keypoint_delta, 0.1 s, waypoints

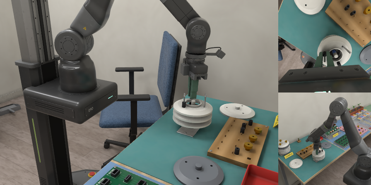R 189 366 852, 0 100 0, 20 0 -98, 12. Base. Camera 480, 0 39 92, 100 0 0

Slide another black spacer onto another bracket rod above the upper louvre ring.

R500500500498500510502500490 B501500500
